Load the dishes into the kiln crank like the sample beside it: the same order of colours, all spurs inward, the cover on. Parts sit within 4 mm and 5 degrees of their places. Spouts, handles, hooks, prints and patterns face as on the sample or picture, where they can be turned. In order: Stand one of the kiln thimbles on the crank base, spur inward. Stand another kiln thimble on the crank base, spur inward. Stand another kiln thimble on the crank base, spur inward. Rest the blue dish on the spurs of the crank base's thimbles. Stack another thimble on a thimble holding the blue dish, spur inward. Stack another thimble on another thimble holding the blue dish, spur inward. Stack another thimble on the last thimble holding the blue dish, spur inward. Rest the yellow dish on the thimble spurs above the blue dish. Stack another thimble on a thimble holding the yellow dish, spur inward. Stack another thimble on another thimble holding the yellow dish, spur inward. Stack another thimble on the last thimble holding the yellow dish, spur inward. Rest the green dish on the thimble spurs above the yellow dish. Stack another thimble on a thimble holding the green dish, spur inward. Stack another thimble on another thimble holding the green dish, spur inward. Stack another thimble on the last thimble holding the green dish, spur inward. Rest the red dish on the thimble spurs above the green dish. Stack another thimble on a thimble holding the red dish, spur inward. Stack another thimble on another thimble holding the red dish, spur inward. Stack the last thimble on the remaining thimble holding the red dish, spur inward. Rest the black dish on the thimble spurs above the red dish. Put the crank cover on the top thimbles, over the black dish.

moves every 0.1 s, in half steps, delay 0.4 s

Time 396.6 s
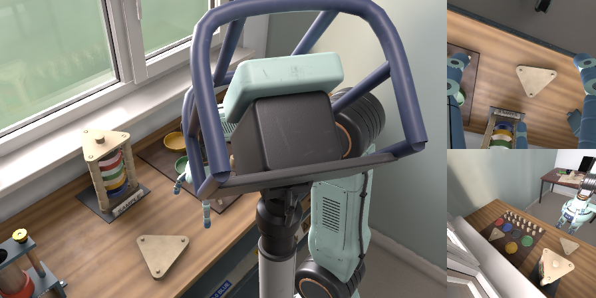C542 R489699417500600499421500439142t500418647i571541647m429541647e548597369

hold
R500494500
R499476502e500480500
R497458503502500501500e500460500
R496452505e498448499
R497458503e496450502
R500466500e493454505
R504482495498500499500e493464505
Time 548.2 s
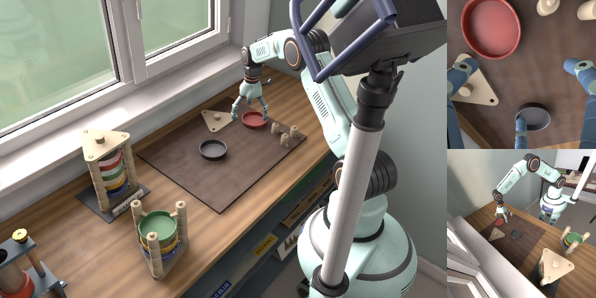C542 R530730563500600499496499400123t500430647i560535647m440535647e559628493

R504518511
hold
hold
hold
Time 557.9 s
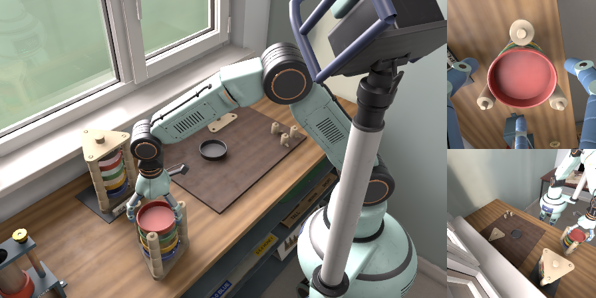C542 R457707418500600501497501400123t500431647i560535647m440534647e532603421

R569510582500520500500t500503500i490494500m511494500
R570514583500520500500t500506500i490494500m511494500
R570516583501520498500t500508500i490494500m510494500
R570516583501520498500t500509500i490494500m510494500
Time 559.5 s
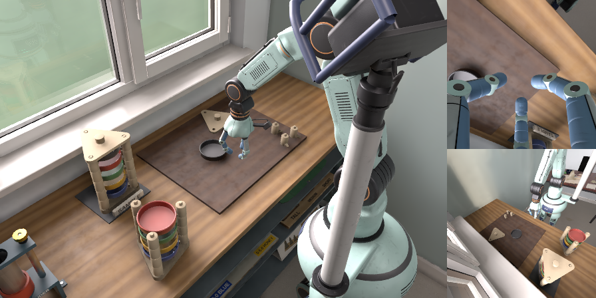C542 R516716487500600500443500418037t500470646i521512645m479512645e561591446

R569524582501518498500
R569524582501518498500
R568524584503520500500
R569524582503520500500
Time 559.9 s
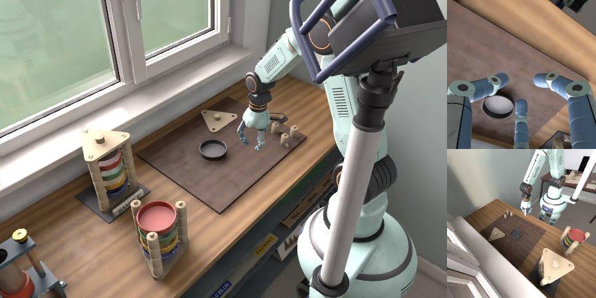C542 R532722505500600499431500428040t500472647i524514646m476514646e563594456

R570526583501520498500
R567528581500520500500
R564532578501518498500
R558536567501514498500
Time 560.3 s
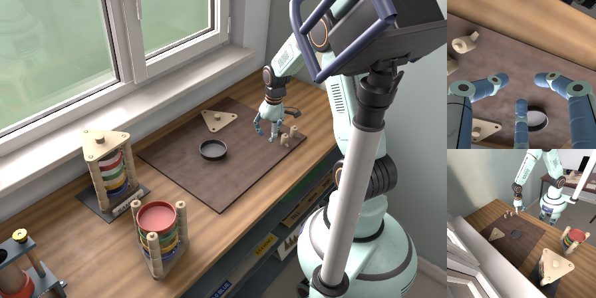C542 R547727523500600500421500439041t500472647i525514646m476514646e567599468

R538536544503508500500
R520532526503504500500
R506520511
hold
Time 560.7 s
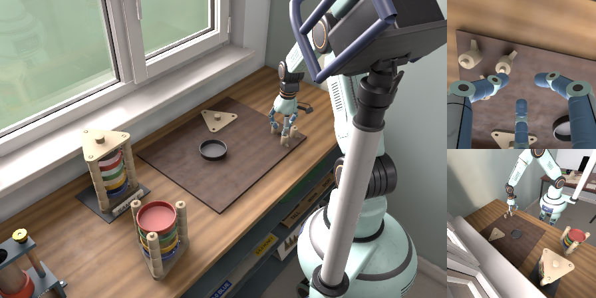C542 R562734541500600499413500450041t500472647i525514646m476514646e573607480

R498500499
hold
R500502500
R499514502
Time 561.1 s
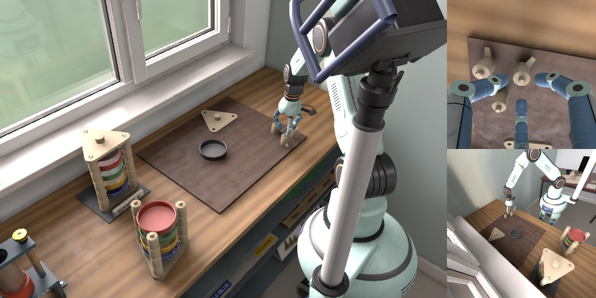C542 R566739546500600500412500453041t500472647i525514646m476514646e575613487

R497528500
R497540500
R500546500t500506499i496498500m504498500
R500538500
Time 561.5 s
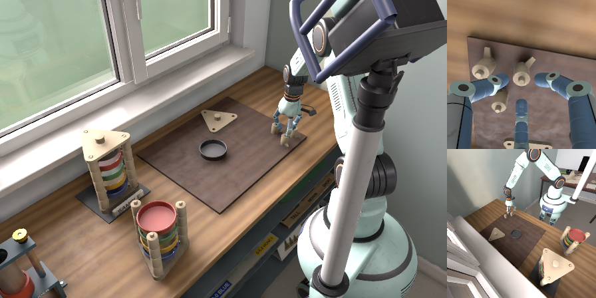C542 R566740546500600500412500453041t500472647i525514646m476514646e575613487

R500526500t500506500i496498500m504498500
R500512500t500504500i496498500m504498500
Rt500504500i496498500m504498500
R500502500i496498500m504497500
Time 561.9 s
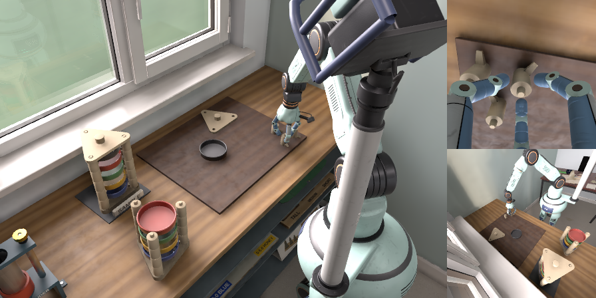C542 R566747546500600500412500453039t500473647i524514646m476514646e574618491

Rt500501500i500499500m501499500
Rt500509496i489494494m511493494
Rt500517491i479488487m521487487
Rt500523487i472484481m528483480
Ri473485482m527484481
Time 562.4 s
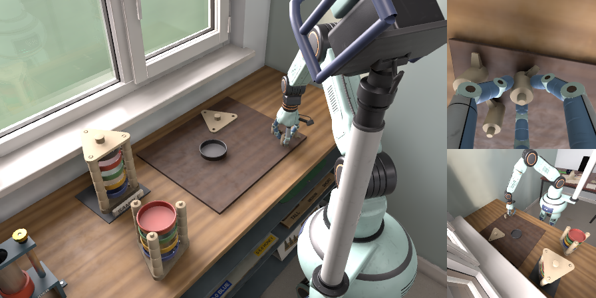C542 R566751546500600500412500453027t500479647i519511647m481511647e574620492

R500496500t500516492i480489489m521487488
R500478500t500515493i482490490m519488489
R500456500
R497432495m520488489
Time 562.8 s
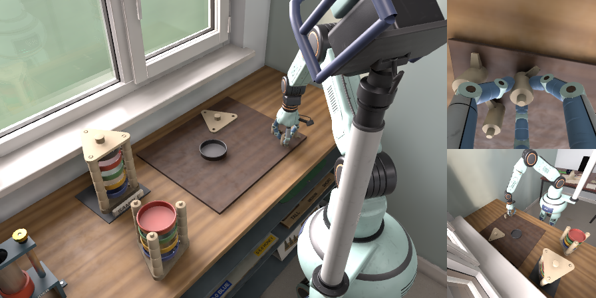C542 R566751546500600500412500453024t500481646i517510645m482511646e574620493

R489420485499504502500t500516492i480489489m521487488
R471420464499514502500t500519490i477487486m524486485
R455428445498522499500t500521489i475486484m526484482
R445442430498526499500t500522488i474485483m528484481
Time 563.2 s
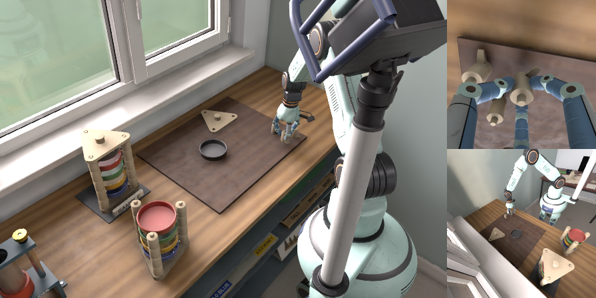C542 R566745546500600500412500453024t500481646i517510645m482511646e574617490

R438458422500528500500
R437468418499528502500
R435470416499528502500
R437472418499528502500
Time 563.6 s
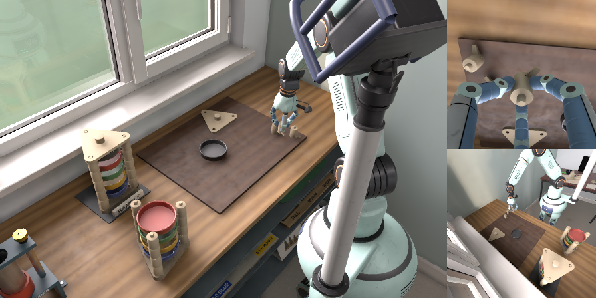C542 R558728537500600500407500464024t500481646i517510645m482511646e573606478

R434472415499528502500
R434472415497528500500
R432472416497528500500
R434472418499528502500
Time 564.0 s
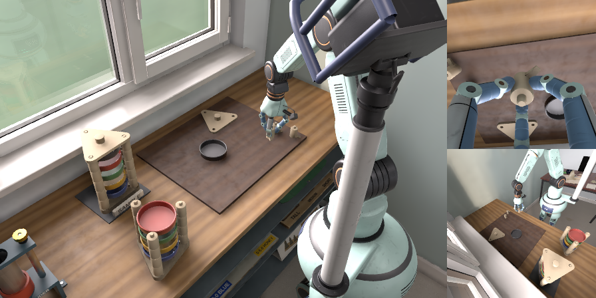C542 R545721519500600501401500484024t500481646i517510645m483511646e569597464

R435472416499528502500
R435472416499528502500
R434474418499528502500
R432472416499528502500
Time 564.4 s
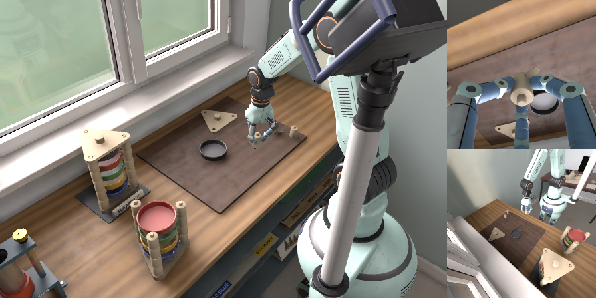C542 R530715500501600500400501506023t500481646i517510645m483511646e567591452

R434472418497528500500
R432472416497528500500
R432472416499528502500
R434472415499528502500
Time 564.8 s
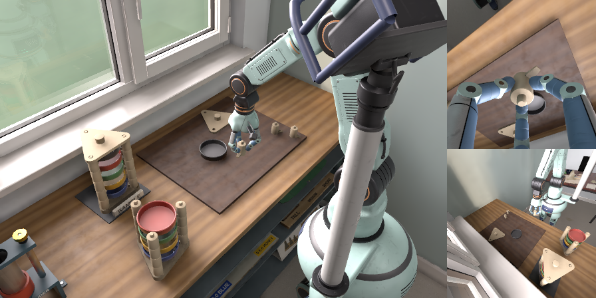C542 R516708482501600501404501527023t500481646i517510645m483511646e566588441

R434472415497528500500
R434474418497528500500
R432474416499528502500
R432474416499528502500
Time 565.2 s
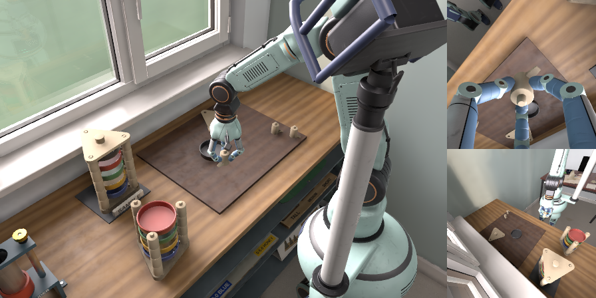C542 R502702463501600501412501547023t500481646i517510645m483511646e564587435

R434474415499528502500
R437478420497524500500
R445484430497518500500
R457494446499512502500
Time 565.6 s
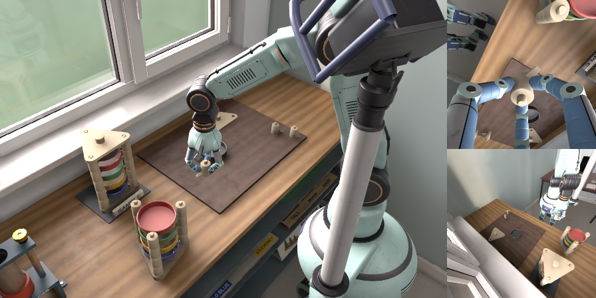C542 R488696445502600501424501565023t500481646i517510645m483511646e560588430

R474504466
R488506484i474486483m527483481
hold
R499500502499500502500
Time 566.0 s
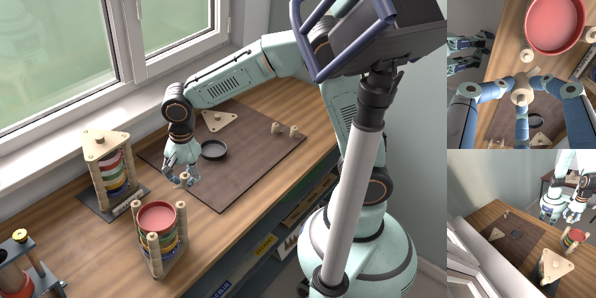C542 R475692428502600500436501577023t500481646i517510645m483511646e552591426

hold
R502502501
R500516500
R500532500
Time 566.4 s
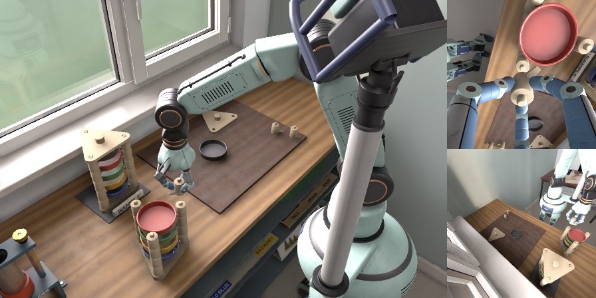C542 R472693425501600500436501577023t500481646i517510645m482511646e549592424

R498540499501500498500
R498540499
R500532500
R502522501
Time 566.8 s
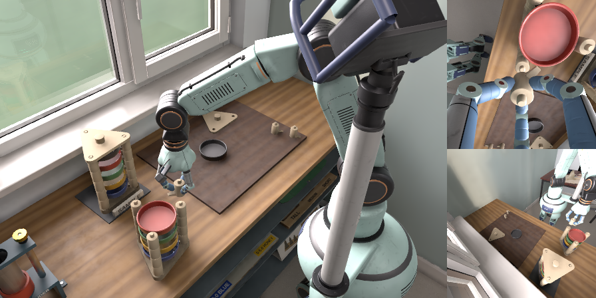C542 R472695425501600499436501577024t500481646i517510645m482511646e549592425

R500518500t500519490i477487486m525485484
R500516500t500515493i482490490m520487488
hold
R500502500
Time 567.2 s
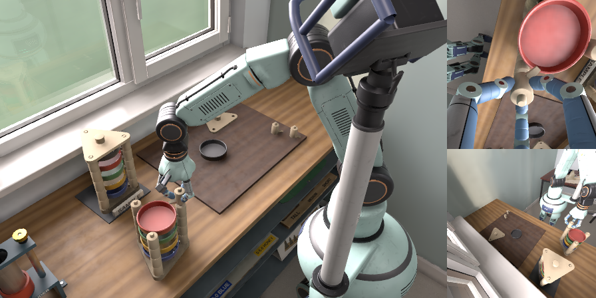C542 R472703425502600500437501577023t500481646i517510645m482511646e545595425

Ri482490491
hold
Rt500512495i486493493m516490492
R500502500t500504499i495497498m505497498
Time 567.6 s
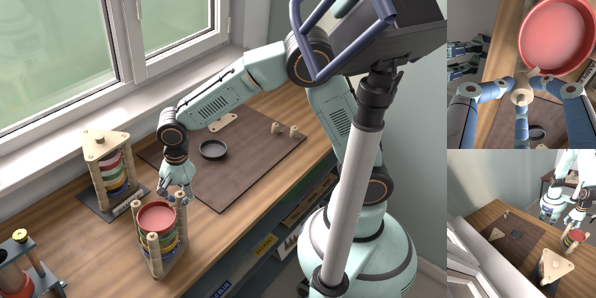C542 R472706425502600500437501577024t500481646i517510645m482510646e543595425

Rt500499500i501500500m499500500
Rt500497500i503501500m497501500
R500498500t500495500i504502500m496502500
R500480500t500493500i506504500m495503500
R502458501i505503500
R506444508500498500500
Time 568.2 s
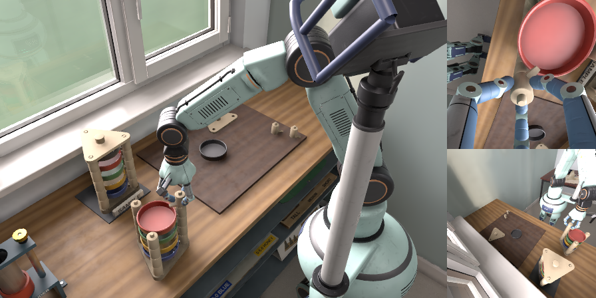C542 R472706425501600500437501577026t500480646i518511646m481511646e543595425

R514442518
R529458539500496500500
R545478558501494498500i500500501
R556498573501492498500
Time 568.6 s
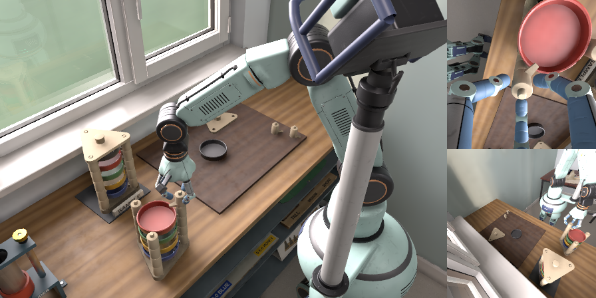C542 R472701425501600500436501577039t500473646i524514646m476514646e546594425

R563512580500492500500
R563520582500492500500
R565524584501492498500
R563526580501490498500
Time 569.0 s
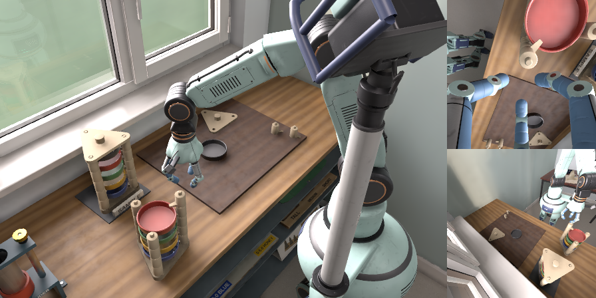C542 R478692433501600500434501575041t500472646i525515646m475514646e554590427

R563526580501490498500
R562526581501492498500
R563528582501492498500
R563528582503490500500
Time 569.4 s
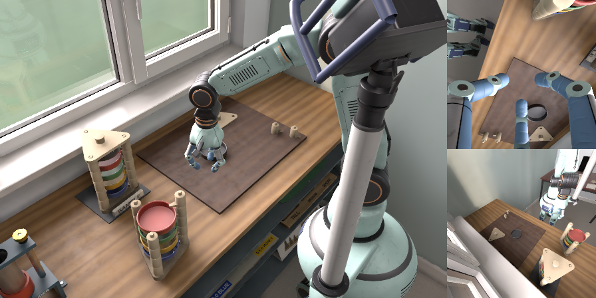C542 R492696451501600500429501571041t500472646i525514647m475514646e562588431

R562528581503490500500
R565528581501492498500
R563528582501492498500
R562528581501492498500
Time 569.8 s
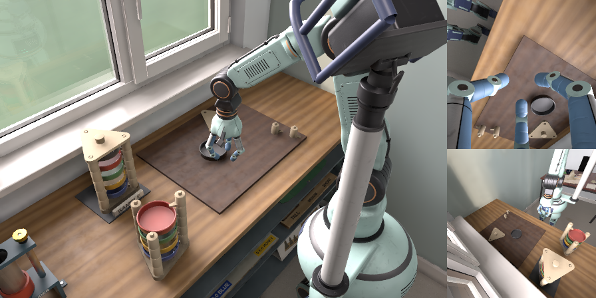C542 R506702469501600499425501566041t500472646i525514647m475514646e566587435

R562528581501490498500
R563530582503490500500
R562528581503492500500
R563528582501492498500
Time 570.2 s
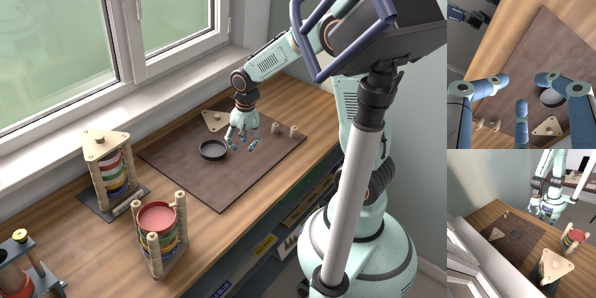C542 R520708487501600500420501560041t500472646i525514647m475514646e567588442

R562530581501492498500
R560530580501490498500
R562528581501490498500
R563528582501492498500
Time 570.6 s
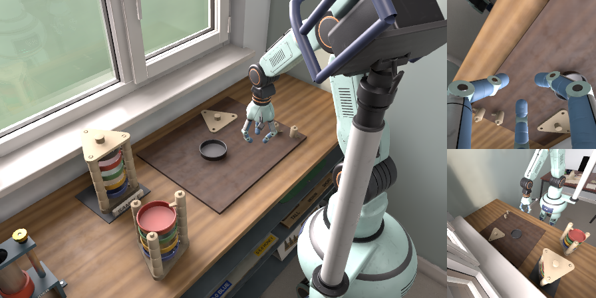C542 R534714504500600500416500555041t500472646i525514647m475514646e568591452

R563528582501492498500
R562528581500492500500
R560528580502490501500
R563530582503490500500
